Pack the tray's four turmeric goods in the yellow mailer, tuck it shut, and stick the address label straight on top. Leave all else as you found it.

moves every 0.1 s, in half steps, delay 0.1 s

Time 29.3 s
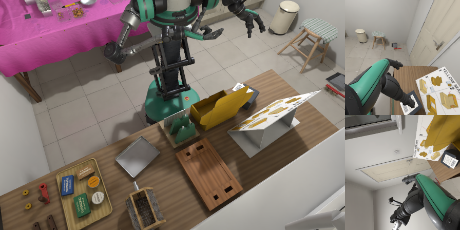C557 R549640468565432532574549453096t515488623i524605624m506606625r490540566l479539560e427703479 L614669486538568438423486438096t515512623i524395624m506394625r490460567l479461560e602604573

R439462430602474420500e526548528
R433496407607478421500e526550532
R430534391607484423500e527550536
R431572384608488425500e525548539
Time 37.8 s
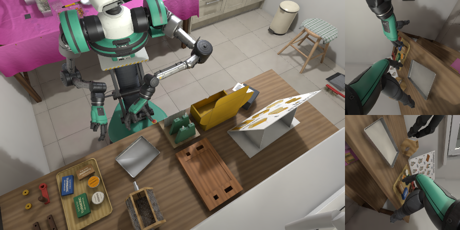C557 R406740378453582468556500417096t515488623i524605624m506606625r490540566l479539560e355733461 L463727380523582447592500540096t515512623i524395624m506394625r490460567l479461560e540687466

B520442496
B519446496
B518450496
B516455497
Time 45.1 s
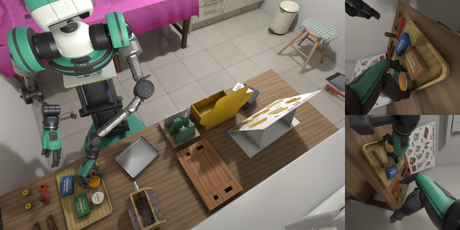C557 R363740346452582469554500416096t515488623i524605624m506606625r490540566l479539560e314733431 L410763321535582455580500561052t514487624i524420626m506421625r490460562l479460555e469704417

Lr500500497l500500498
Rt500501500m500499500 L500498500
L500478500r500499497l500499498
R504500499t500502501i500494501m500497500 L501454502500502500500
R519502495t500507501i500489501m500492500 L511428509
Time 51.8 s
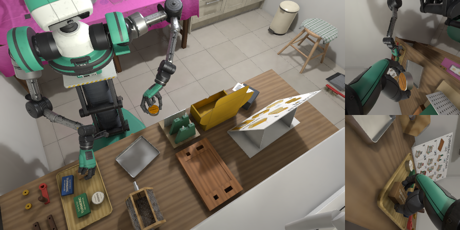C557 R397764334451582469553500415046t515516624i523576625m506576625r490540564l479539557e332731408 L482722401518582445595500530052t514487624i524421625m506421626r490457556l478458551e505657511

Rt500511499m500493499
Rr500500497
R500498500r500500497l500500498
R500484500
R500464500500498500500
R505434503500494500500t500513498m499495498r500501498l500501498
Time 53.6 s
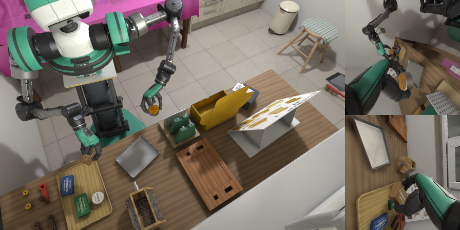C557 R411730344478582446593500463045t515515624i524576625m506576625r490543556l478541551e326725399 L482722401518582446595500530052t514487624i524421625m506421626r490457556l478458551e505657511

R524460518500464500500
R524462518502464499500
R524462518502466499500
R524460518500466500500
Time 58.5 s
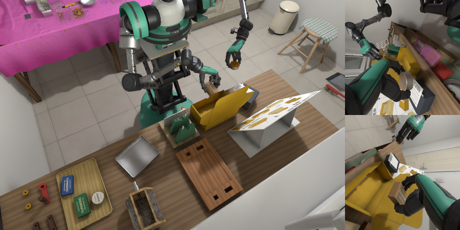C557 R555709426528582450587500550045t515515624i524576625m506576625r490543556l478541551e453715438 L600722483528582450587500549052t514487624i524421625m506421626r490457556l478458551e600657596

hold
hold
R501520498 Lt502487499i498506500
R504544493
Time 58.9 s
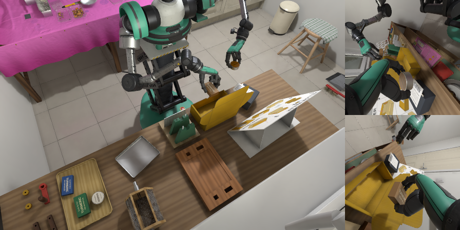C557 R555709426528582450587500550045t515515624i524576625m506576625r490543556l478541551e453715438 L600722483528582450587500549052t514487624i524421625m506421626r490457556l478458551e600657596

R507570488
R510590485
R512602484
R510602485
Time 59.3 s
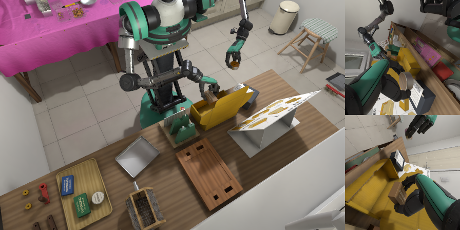C557 R557726424528582450587500550045t515515624i524576625m506576625r490543556l478541551e449718442 L600722483528582450587500549052t515487624i523420626m506421626r490457556l478458551e600657596

R509602487 Lt499487499m501506498
R509600487
R507592488
R506582490
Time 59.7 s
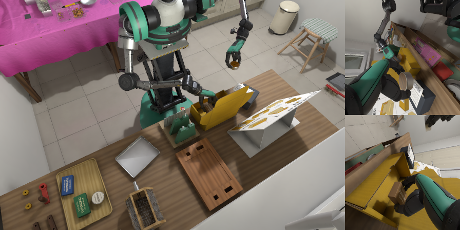C557 R559748420528582450587500549045t515515624i524576625m506576625r490543556l478541551e446723447 L600722483528582450587500549052t514487624i523420626m507421625r490457556l478458551e600657596

R503564495500502500500
R499546498
R500532500
R500524500
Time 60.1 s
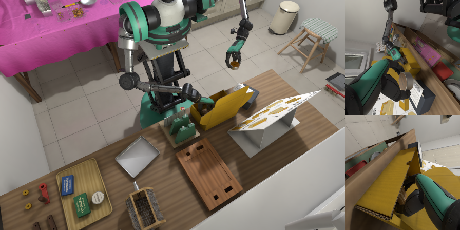C557 R560761419528582450587500549045t515515624i524576625m506576625r490543556l478541551e446725450 L600722483528582450587500549052t514487624i523420626m507421625r490457556l478458551e600657596

hold
R498502501t501509499i499496500m500495499
Rt500503500i500499500m500498500
R500500500t500499500i500501500m500501500
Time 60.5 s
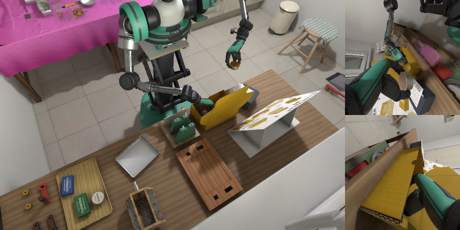C557 R560764419528582450587500549046t516515624i524576625m506576625r490543556l478541551e446725451 L600722483528582450587500549052t514487624i523420626m507421625r490457556l478458551e600657596

Rt500499500i500501500m500501500
Rt500498500i500502500m500502500
Rt500498500i500502500m500503500
Rt499495500i500506500m500507500r500499501l500499501
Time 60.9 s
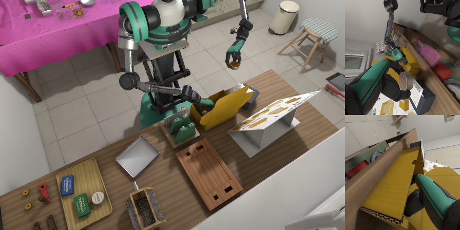C557 R560764419528582450587500549050t516513624i524578625m506578625r490543556l478541551e446725451 L600722483528582450587500549052t514487624i523420626m507421625r490457556l478458551e600657596

Ri500507500m500507500r500499502l501497503
Rr500498506l500499504
Rr500499504l500499503
Rl500500506
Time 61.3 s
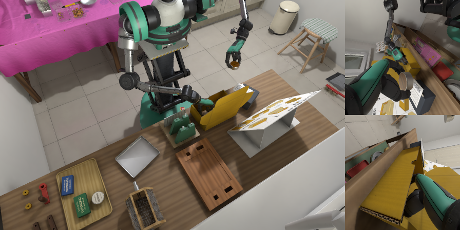C557 R560764419528582450587500549061t515508624i524585625m506585625r490541560l478539554e446725451 L600722483528582450587500549052t514487624i523420626m507421625r490457556l478458551e600657596

Rr500500502
hold
Rr500500502
Rr500500502l501500501 Li500506499m500506499
R500496500r500500502 L499500496
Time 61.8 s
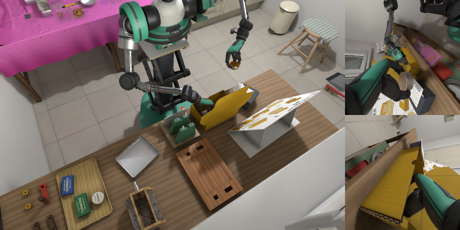C557 R560764419528582450587500549062t515508624i524585625m506585625r490541563l478539559e446725451 L600722483528582450587500549052t514487624i523420626m507421625r490457556l478458551e600657596

R498478501r500500502 L490506480
R498456501500498500500r500500502 L480512458
R497432503e499494490 L469518432
R491416507t500498500i500503500m500503500 L461524413
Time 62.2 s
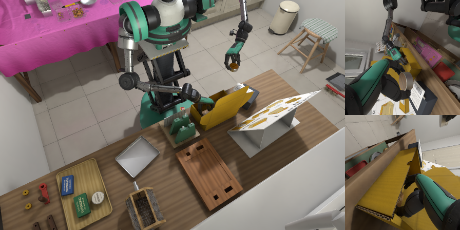C557 R559759420528582450587500549062t515508624i524585625m506585625r490541565l479539560e445725450 L598723479528582450587500549052t514487624i523420625m507421625r490457556l478458551e604658592

R475410509t500493500i500507500m500507500 L457528404
R457414508m500507500 L455528405
R434434502 L455528405
R417452494502500499500 L455526405
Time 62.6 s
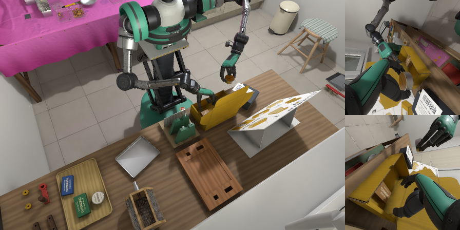C557 R554741421528582450587500550073t515503624i524591625m506591625r490541566l479539560e442722447 L589730459528582451587500549052t514487624i523420625m507421625r490457556l478458551e615669572

R408464488 L457526404499498498500
R404472483 L458526408e503542398
R404478477501498502500 L467522426e496530418
R405482472e411454514 L477514448e495520443
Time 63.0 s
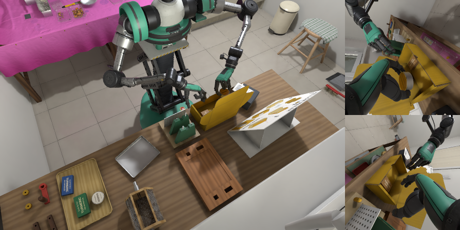C557 R535732419529582450587500550076t515501624i524592625m506592625r490541566l479539560e424716446 L580736438529582451587500550052t514487624i523420625m507420625r490457556l478458551e618680549

R405486470500498500500e412448518 L489508476t502487498m499506499
R404490468e413438522
R407490465e420430524 L500498500498500501500
R412490466e431430527
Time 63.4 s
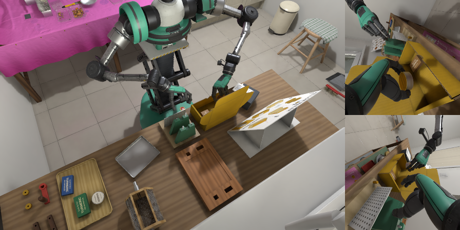C557 R515729412529582451586500551076t515501624i524592625m506592625r490541566l479539560e405704450 L577738432529582451587499550052t514487624i523420625m506420625r490457556l478458551e617683542

R432494473501498502500e450446522
R455496481
R476498490
R491500496498500501500
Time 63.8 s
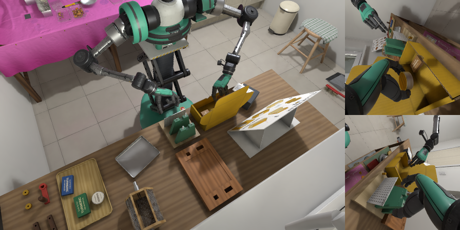C557 R500727407530582451586500552076t515501624i524592625m506592625r490541566l479539560e394693455 L577738431529582450587500550052t515487624i523420625m506420625r490457556l478458551e617683542

R500500500
Lt500488499
hold
L500502500
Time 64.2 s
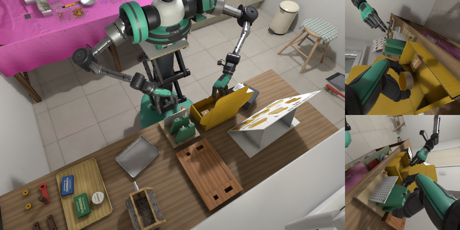C557 R499727406530582451586500552076t515501624i524592625m506592625r490541566l479539560e393692455 L577738431529582450587500550052t515487624i523420625m506420625r490457556l478458551e617683542

L508516498
L513534496
L516556491
L515572487
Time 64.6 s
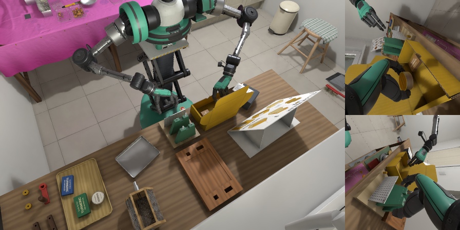C557 R499727406530582451586500552076t515501624i524592625m506592625r490541566l479539560e393692455 L578742431529582450587500550052t514487624i523420625m506421625r490457556l478458551e617684541

L509574489
L506566492
L503550495
L500536500
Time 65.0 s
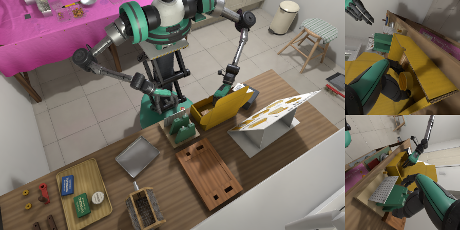C557 R499727406530582451586500552076t515501624i524592625m506592625r490541566l479539560e393692455 L581757429529582450587500550052t514487624i523420625m506421625r490457556l478458551e615690538

L498526501
L501520502
L501510502
L500502500t499491499i500505499m500505499
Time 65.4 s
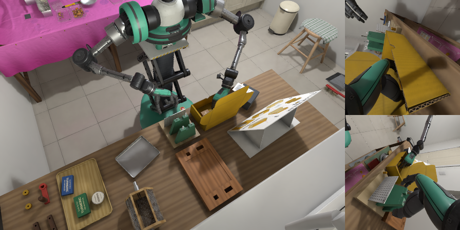C557 R499727406530582451586500552076t515501624i524592625m506592625r490541566l479539560e393692455 L581763429529582450587500550052t514487624i523420625m506421625r490457556l478458551e614693537

Lt500497500i500501500m500502500
Lt501500500i500499500m500499500
Lt501501500i500498500
Lt501502500i500498500m500498500
Lt500502500i500497500m500497500
Lt500505500i500495500m500494500r500501501l500501501
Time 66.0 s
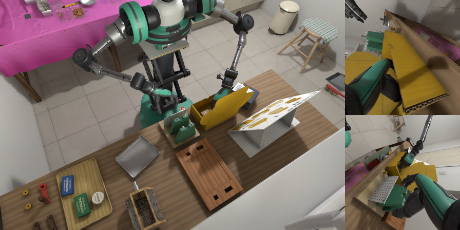C557 R499727406530582451586500552076t515501624i524592625m506592625r490541566l479539560e393692455 L581764429529582450587500550056t514490624i524418625m506419625r490457556l478458551e614693537

Lt501506500i500493500m500493500r500501502
Lr500502506l501502505
Lm500497500r500501504l501501504
Lr501503504l501501506
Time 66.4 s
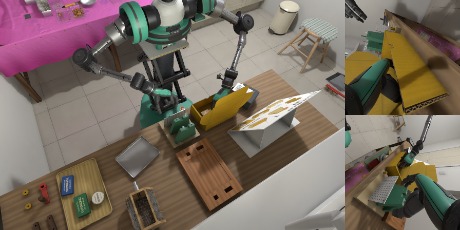C557 R499727406530582451586500552076t515501624i524592625m506592625r490541566l479539560e393692455 L581764429529582450587500550069t515495624i524411625m506412625r490459559l478460554e614693537

Lr500501505
Ll501501504
Ll500500502
Lr500500502l500500501
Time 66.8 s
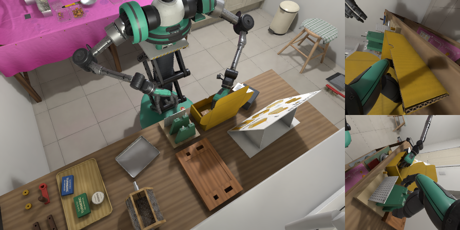C557 R499727406530582451586500552076t515501624i524592625m506592625r490541566l479539560e393692455 L581764429529582450587500550070t515496624i524411625m506411625r490460565l479461559e614693537

Lr500500501
hold
L500496500
L500480500
L500456500
L497430505
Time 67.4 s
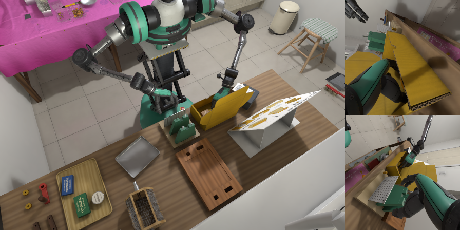C557 R499727406530582451586500552076t515501624i524592625m506592625r490541566l479539560e393692455 L581761428529582450587500550070t515496624i524411625m506411625r490460566l478461560e614692537

L492414508t500498500i500501500
L477408500500496500500m500501500e511468503
L461414488500494500500
L446426471500490500500
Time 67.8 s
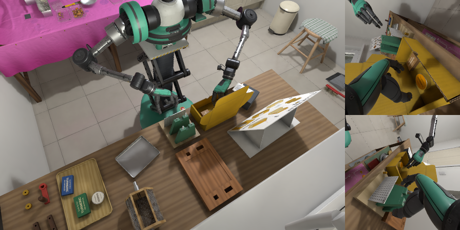C557 R499727406530582451586500552076t515501624i524592625m506592625r490541566l479539560e393692455 L578743429530582450586500551068t515495624i524412625m506411625r490460566l478461560e616686540

L434440458502488499500
L428446451502486499500
L428446449500486500500
L430444449498486501500
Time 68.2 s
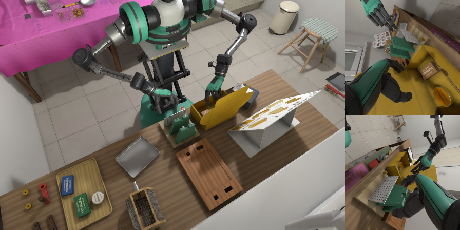C557 R499727406530582451586500552076t515501624i524592625m506592625r490541566l479539560e393692455 L564730420534582454581499559068t515494624i524412625m506412625r490460566l478461560e614687527

L428446449500486500500
L428446449500486500500
L428448451500486500500e452484416
L428448451498488501500e447478421
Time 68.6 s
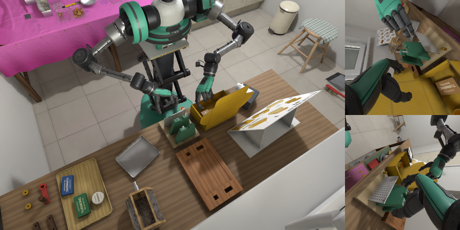C557 R499727406530582451586500552076t515501624i524592625m506592625r490541566l479539560e393692455 L548718409538582458574500567068t515494624i524412625m506412625r490460566l478461560e605687509

L433450454498488499500
L447460465500490500500
L464474477500494500500
L482486488
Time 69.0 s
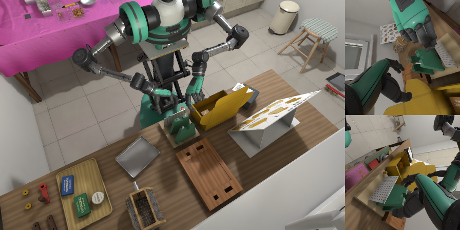C557 R499727406530582451586500552076t515501624i524592625m506592625r490541566l479539560e393692455 L536709400542582462568499573068t515494624i524412625m506412625r490460566l478461560e594682493

hold
L500498500
hold
hold
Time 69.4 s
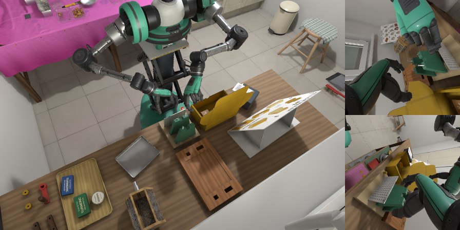C557 R499727406530582451586500552076t515501624i524592625m506592625r490541566l479539560e393692455 L534707399542582461568500574068t515494624i524412625m506412625r490460566l478461560e592682491

hold
B500498499
B501493497
B503486494
R495500497 B505478490
B506470486
